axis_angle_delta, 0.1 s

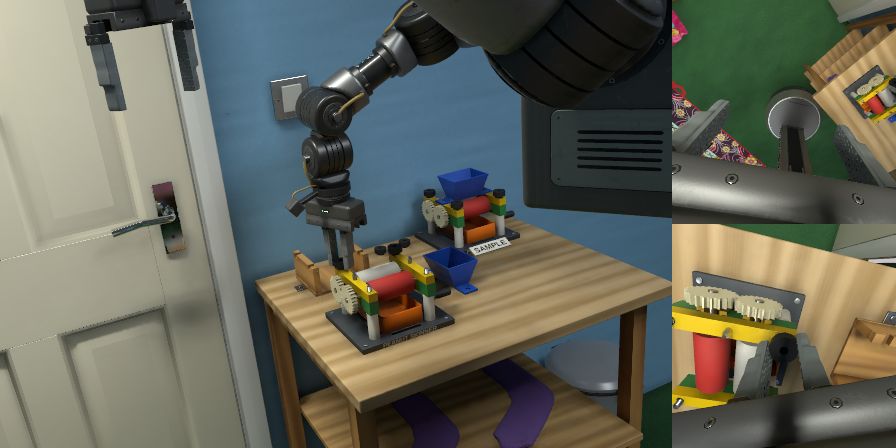R 587 -168 123, 0 0 -100, 99 -16 0, 27. L 556 225 518, 0 0 -100, 0 -100 0, 110. Base. Camera -55 778 611, 53 -78 -34, -84 -52 -12

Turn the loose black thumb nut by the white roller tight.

right position: 0.1 0.1 0.0; rotation: -0.01 -0.01 -1.00 30.5; gripper: 1.8
left position: 0.0 0.0 0.0
base: 0.0 0.0 0.0
